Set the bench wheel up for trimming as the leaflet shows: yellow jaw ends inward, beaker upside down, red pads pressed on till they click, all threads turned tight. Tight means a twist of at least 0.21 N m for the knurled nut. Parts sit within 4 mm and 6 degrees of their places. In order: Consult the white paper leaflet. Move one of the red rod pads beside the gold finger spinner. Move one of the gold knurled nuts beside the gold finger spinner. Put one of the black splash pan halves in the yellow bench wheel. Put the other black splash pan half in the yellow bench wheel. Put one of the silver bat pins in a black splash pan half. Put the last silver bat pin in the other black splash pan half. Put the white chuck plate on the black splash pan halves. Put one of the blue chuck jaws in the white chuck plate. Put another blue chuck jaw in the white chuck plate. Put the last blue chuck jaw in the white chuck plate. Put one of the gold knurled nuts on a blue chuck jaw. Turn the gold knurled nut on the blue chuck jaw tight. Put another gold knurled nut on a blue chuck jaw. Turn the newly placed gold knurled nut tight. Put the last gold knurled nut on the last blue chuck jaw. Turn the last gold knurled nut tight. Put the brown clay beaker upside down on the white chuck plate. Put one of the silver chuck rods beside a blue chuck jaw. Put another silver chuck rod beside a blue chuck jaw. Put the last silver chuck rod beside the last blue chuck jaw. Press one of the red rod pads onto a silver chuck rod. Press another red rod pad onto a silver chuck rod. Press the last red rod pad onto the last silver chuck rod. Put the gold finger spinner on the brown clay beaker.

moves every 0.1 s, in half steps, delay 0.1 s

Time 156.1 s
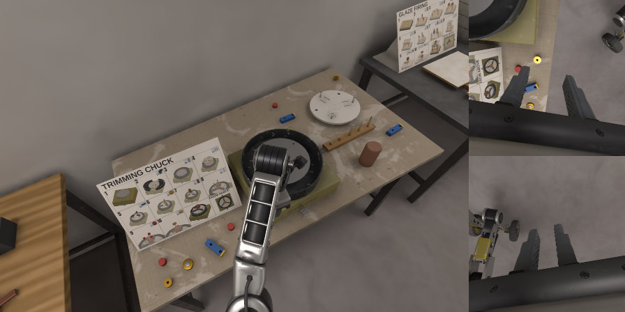C552 R717671276500600500597500523022e728638208 L501655324500600500535500406048e488632260

B562503557
R498500502 L498500500 B566504561
L498502500 B569504563
B570504564
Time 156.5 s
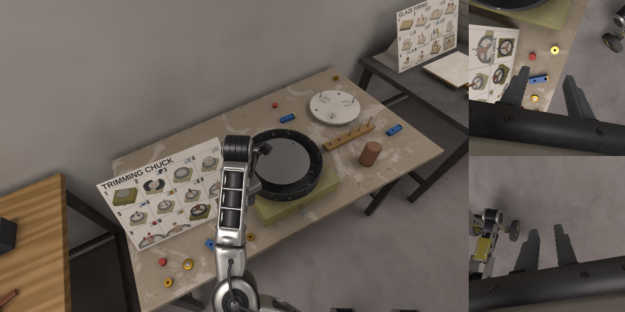C552 R703672324500600500592500540022e726638259 L482655332500600500551500414048e480632267

B570504565
B570504564
B568504562
B565504559
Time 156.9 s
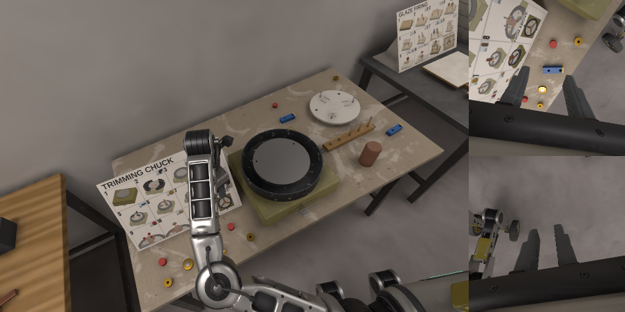C552 R679672372500600500583500557022e714638312 L460655337500600500567500426048e471632273

B560503555
B555502550
B548502545
R502500498 B541502538
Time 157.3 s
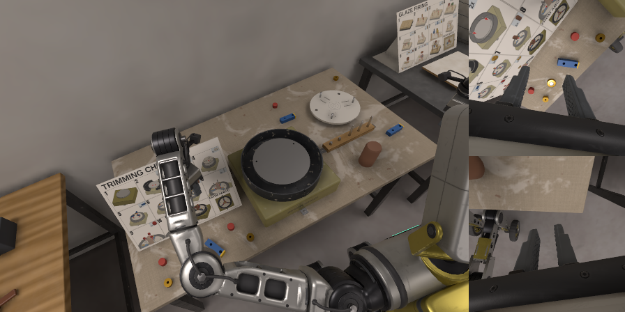C552 R653672406500600500573500568022e697637352 L442655339500600500577500437048e463632277

B533501531
L502498500 B525500523
B516500515
R504498498 L502498502 B508500506
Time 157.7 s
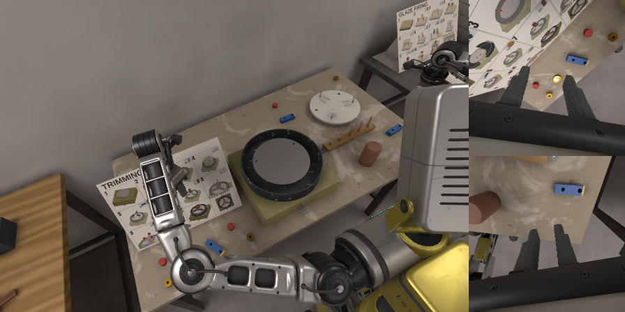C552 R639672420500600500568500574022e687638370 L434655338500600500582500442048e459632278

B510500501
R502500500 B521500499
B532500500
B532500500
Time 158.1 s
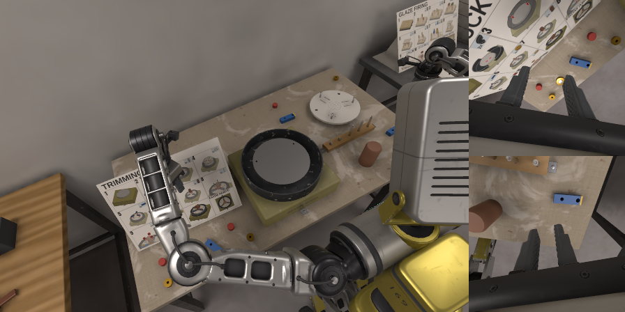C552 R636672427499600500568500574022e684638377 L431655345500600500582500442048e455632285

B520500500
hold
hold
hold
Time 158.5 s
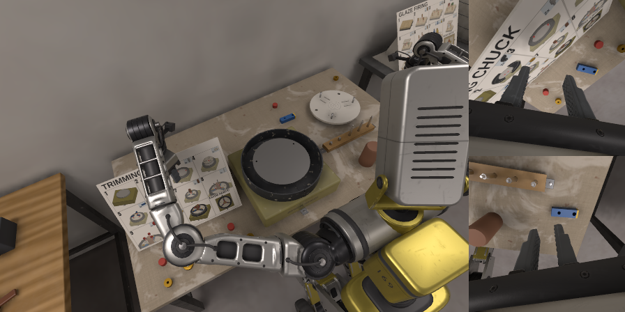C552 R634672432500600500568500574022e682638382 L429655350500600500582500442048e453632290

hold
hold
R465518490500498500506 L514526482507526493500
R427538483500496500500 L528554464514552486500
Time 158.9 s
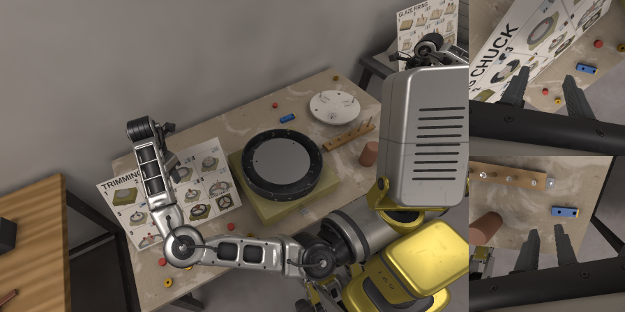C552 R632673431499600500567500574022e681638382 L430657349502600502578500437048e453633287

R409546479500496500500 L532568452518562482500
R411544479500496500500 L536564453516564480500
R413546479500496500500 L538562453513564476500
R413546479500496500500e454478534 L538562451509564475500
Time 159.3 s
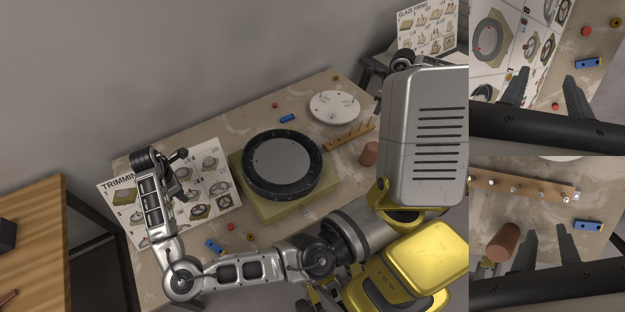C552 R613683427500600500565500576028e674635389 L437671339519598508541500409048e452644272

R413546481500496502500e448478535 L538562449507564475500
R413544481500496502500 L538562447505564475500
R413544479500496500500 L535562445501562474500
R411544479500496500500 L533562445497562474500
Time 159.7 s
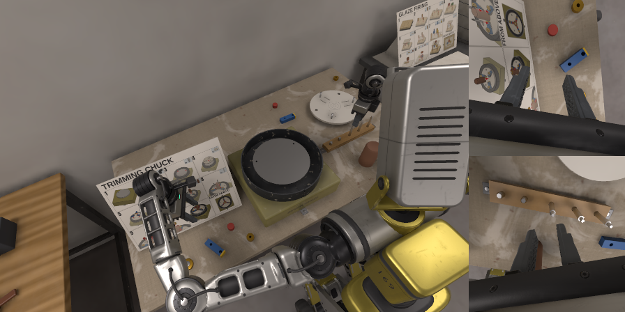C552 R594692422501600500563500578028e661631397 L445684327538592498495500400048e454650265

R413546481500496502500 L533562445495564474500
R417546482500496502500 L531560444493564477500
R438550486500496502500e442504521 L528562448491558479500
R463552491 L521564457490548483500
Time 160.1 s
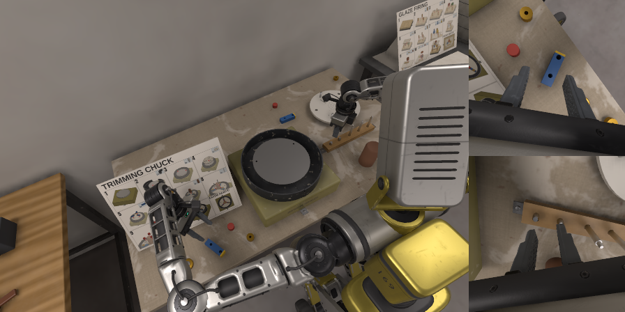C552 R577703418500600500560500580028e646631404 L452698316548584474452500412048e454652264

R486534498 L513568474493528491500
R496512500 L507566489
L502544498500502500500
hold
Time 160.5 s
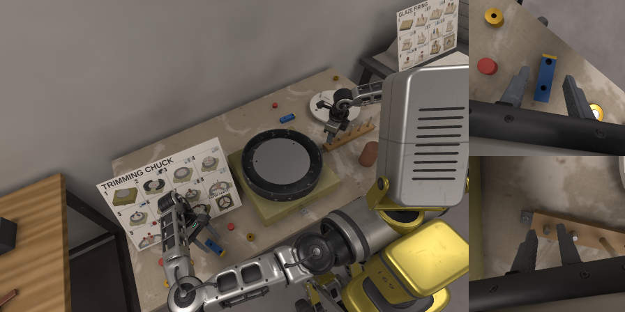C552 R575707418500600500560500580028e643633405 L454710312548581465441500419048e454653265

hold
hold
R503520496
R507540491
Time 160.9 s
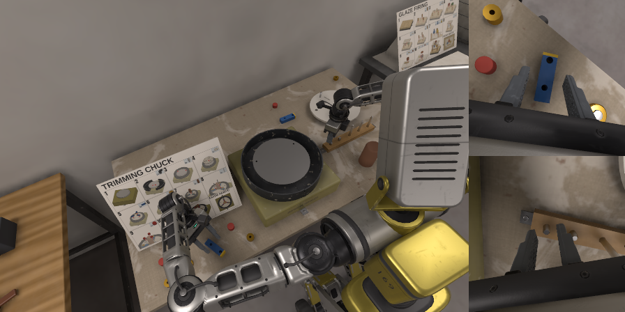C552 R575708418500600500560500580028e644633405 L454710312547581465441500419048e454653265

R507536491 L500500500
R503520496
hold
hold
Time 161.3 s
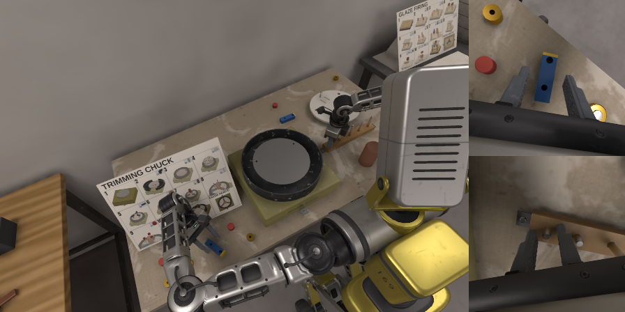C552 R576714417500600500560500580028e644635405 L454710312547581465441500419048e454653265

hold
R500500502500500498472
hold
R500500500500500500500
hold
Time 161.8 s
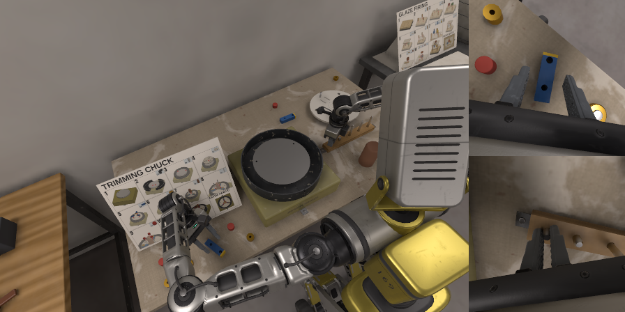C552 R576714417501600500560500580011e643635406 L454710312547581465441500419048e454653265

R500478500
R498438500
R498406500
R500398500
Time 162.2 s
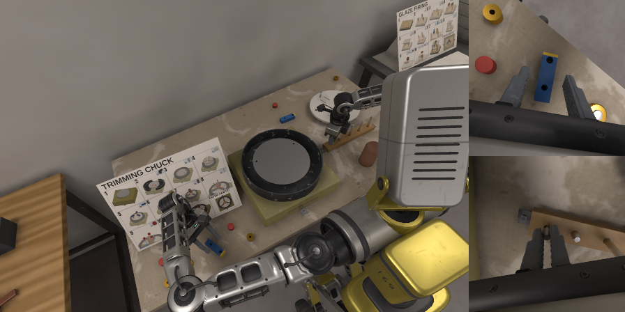C552 R576705417500600500560500580011e645631404 L454710312547581465441500419048e454653265

R494406497e500458486
R479416493e482456488
R458430485e463464495
R439450477e444472501
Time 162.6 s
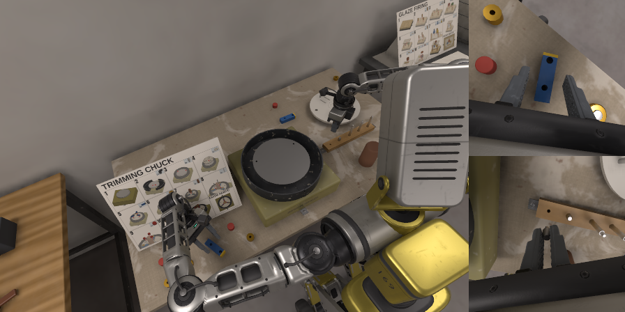C552 R573686416500600500560500580011e642623401 L454710312547581465441500419048e454653265

R422464471500502500500e428474501
R411470469
R407472467
R407474467
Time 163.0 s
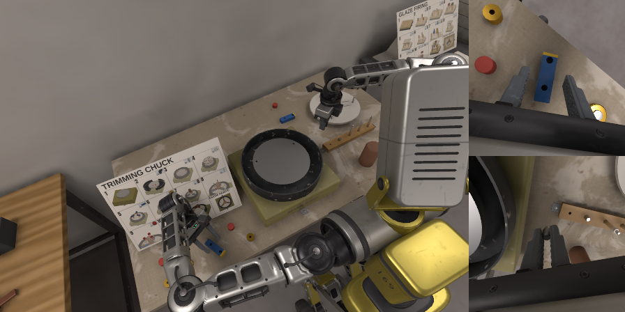C552 R556678410501600500561500579011e625618401 L454710312547581465441500419048e454653265

R409476467500502500500
R413480469
R426490475
R447508480
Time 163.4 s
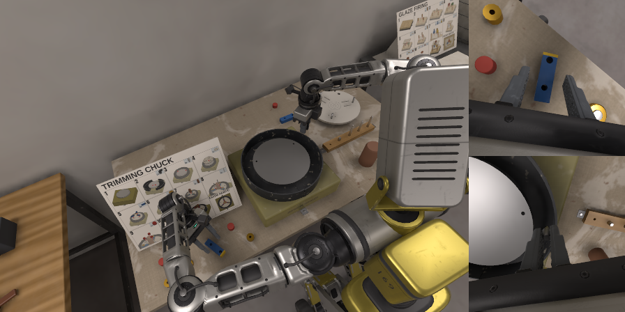C552 R537673403501600500562500579011e607617398 L454710312547581465441500419048e454653265

R468528488
R487544496
R498540500
R500520500
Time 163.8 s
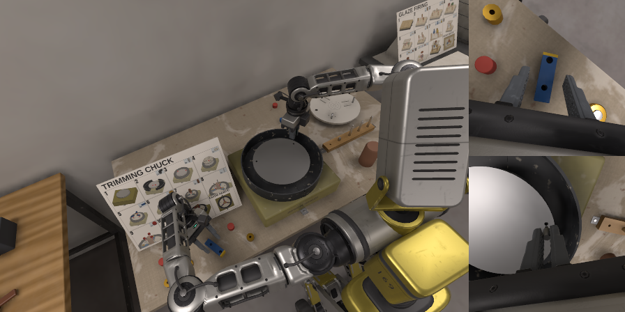C552 R532680401501600500562500579011e603620398 L454710312547581465441500419048e454653265

R500504500
hold
hold
R502502500
R504504498500502502500
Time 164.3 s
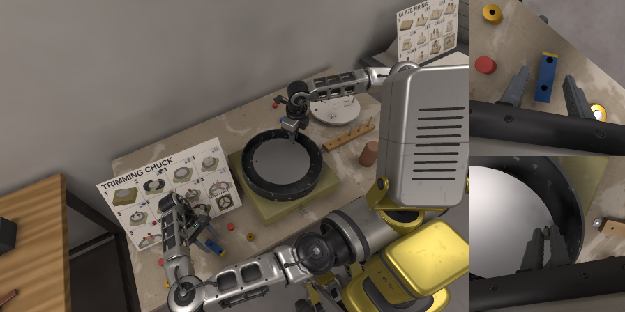C552 R532681401501600500562500579011e603620399 L454710312547581465441500419048e454653265

R505506495
R503508496
R503508496
R502510498e500496498
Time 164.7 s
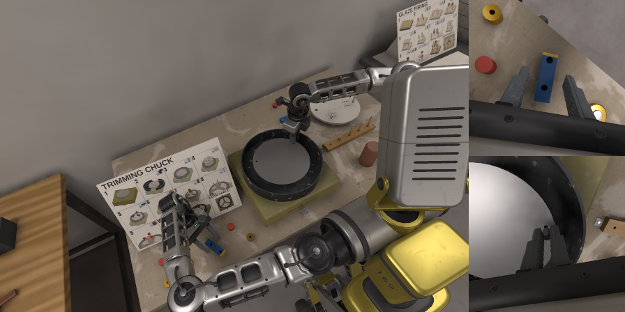C552 R532683400500600500562500578011e604620399 L454710312547581465441500419048e454653265

R502510500
R500510498
R500510500
R500510500
